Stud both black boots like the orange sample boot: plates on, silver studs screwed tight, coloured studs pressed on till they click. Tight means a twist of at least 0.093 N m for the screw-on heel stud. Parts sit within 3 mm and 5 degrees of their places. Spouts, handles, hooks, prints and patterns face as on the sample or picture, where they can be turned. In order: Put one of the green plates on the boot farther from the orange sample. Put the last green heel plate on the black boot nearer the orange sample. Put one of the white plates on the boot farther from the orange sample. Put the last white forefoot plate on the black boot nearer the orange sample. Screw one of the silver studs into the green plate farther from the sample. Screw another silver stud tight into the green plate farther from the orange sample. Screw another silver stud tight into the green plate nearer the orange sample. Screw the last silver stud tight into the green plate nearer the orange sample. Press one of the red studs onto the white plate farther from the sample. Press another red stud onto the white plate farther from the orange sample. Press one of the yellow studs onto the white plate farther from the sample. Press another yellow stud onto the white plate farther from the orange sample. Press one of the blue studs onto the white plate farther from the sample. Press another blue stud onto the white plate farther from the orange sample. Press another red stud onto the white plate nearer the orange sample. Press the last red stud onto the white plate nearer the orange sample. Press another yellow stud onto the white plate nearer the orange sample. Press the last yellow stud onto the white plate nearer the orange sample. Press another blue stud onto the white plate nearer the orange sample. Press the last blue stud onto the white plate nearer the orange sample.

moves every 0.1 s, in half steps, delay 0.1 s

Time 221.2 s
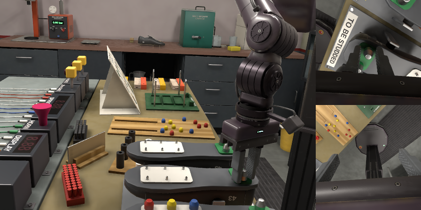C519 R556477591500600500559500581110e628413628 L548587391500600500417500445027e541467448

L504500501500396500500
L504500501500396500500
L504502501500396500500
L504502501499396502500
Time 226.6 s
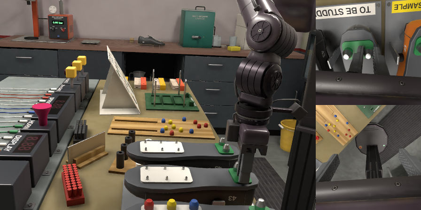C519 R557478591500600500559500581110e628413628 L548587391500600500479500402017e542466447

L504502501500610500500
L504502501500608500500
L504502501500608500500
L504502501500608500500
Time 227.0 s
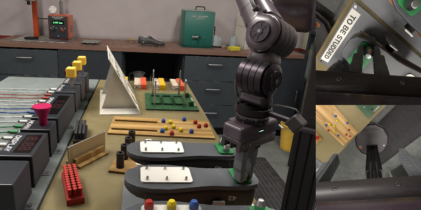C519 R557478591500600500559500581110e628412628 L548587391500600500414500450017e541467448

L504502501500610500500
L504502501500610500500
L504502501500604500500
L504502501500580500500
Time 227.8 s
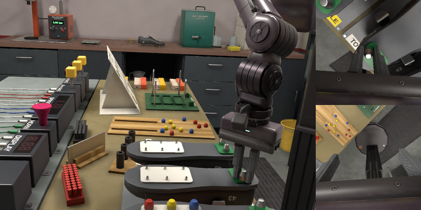C519 R557478591500600500559500581110e628412628 L548587391500600500421500561021e540469449

hold
hold
L504500501500492500500
L504500501500456500500
L504500501499416502500
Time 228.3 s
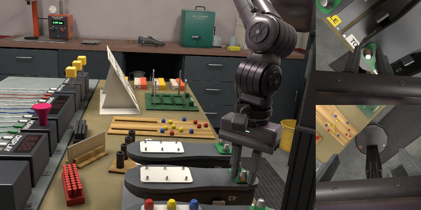C519 R556478591500600500559500581110e628413628 L548587391500600500419500559027e540469449

L506500502499400502500
L506500502500396500500
L504500501502396501500
L504500501502396501500
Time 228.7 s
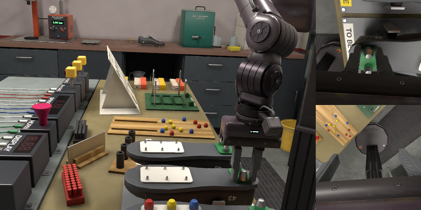C519 R557478591500600500559500581110e628412628 L548587391500600500400500492027e540468448

L504500501500396500500
L504500501500396500500
L504500501500396500500
L504502501500396500500
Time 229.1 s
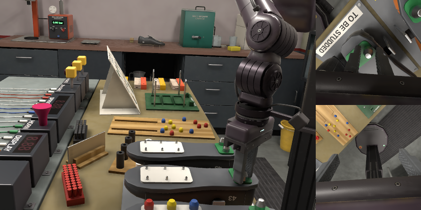C519 R557478591500600500559500581110e628412628 L548586391500600500437500422027e541467448

L504500501500398500500
L506500502500396500500
L506500500500396500500
L504502499499396502500
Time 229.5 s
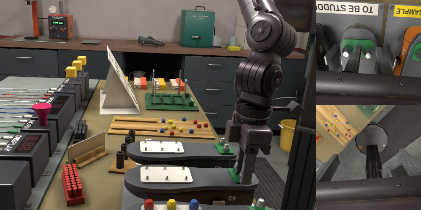C519 R557478591500600500559500581110e628412628 L548586391500600500512500401027e542466447

L504502501499396502500
L503500503500398500500
L504500501500398500500
L504500501500396500500
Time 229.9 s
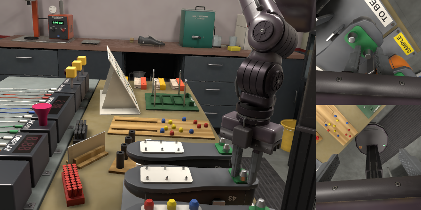C519 R557478591500600500559500581110e628413628 L548586391500600500579500439027e543464447

L504502501500396500500
L504502499500396500500
L504502501502396501500
L504500501500396500500
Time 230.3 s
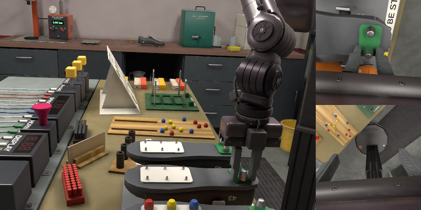C519 R556478591500600500559500581110e628413628 L548587391500600500599500515027e544463446

L504500499500398500500
L504500499500398500500
L504502501500396500500
L504502501500396500500
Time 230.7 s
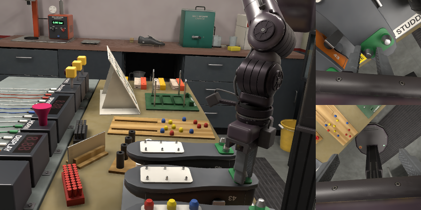C519 R557478591500600500559500581110e628413628 L548586391500600500558500582027e546461445

L506500502500396500500
L506500502500396500500
L504502501502396501500
L504502499499404502500e505506495
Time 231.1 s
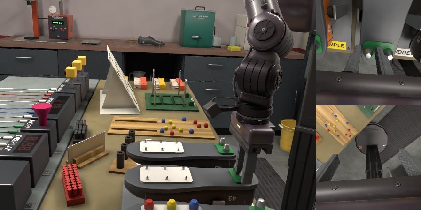C519 R556478591500600500559500581110e628413628 L548586391500600500481500598027e549459444

L504500499500440500500
hold
L502502501500498500500
L504502501500500500473
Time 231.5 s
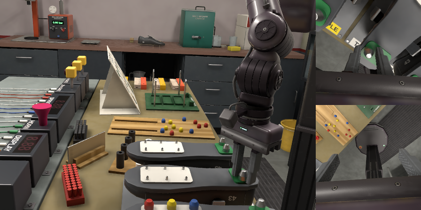C519 R557478591500600500559500581110e628413628 L548586391500600500439500579027e550459443

hold
L504502501499502502500
hold
hold
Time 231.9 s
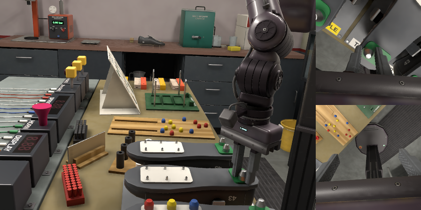C519 R557478591500600500559500581110e628413628 L548587391500600500439500579018e550459443

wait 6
L504502501
hold
hold
L504502501500546500500
L504502501500592500500
L504502501500606500500
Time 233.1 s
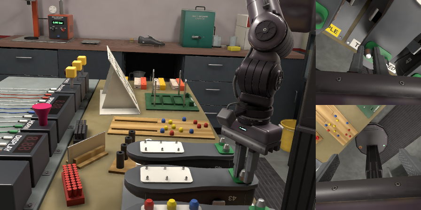C519 R557478591500600500559500581110e628413628 L548587391499600500451500587016e549459443

L504502501498608499500
L504502501498610499500
L504502501500610500500
L504502501500608500500
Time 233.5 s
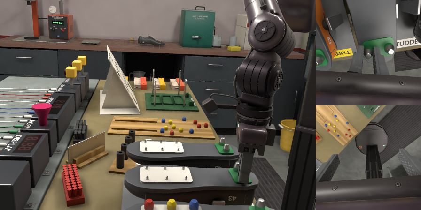C519 R556478591500600500559500581110e628413628 L548587391500600500531500595016e547461445

L504502501500608500500
L504502501500608500500
L504502501500608500500
L504502501498608499500
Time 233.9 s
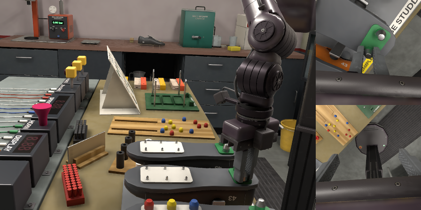C519 R557478591500600500559500581110e628413628 L548587391500600500592500540016e545463446

L504502501498610499500
L504502501500608500500
L504502501500608500500
L504502501500608500500
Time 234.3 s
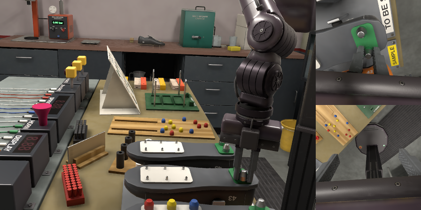C519 R557478591500600500559500581110e628413628 L548587391500600500591500459016e543464447

L504502501500610500500
L504502501500608500500
L504502501498608499500
L504502501498608499500
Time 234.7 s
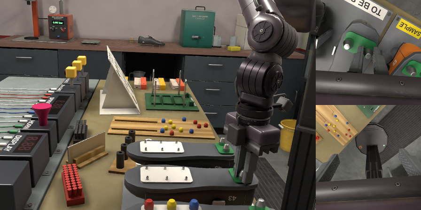C519 R557478591500600500559500581110e628413628 L548587391499600500531500405016e542466447

L504502501500608500500
L504502501500610500500
L504502501500610500500
L504502501500608500500
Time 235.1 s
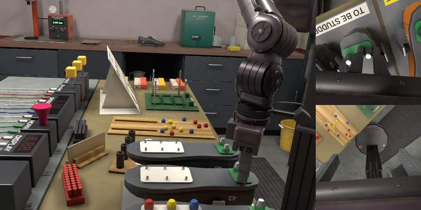C519 R557478591500600500559500581110e628413628 L548587391500600500450500413016e541467448

L504502501500608500500
L504502501500608500500
L504502501498608499500
L504502501498608499500
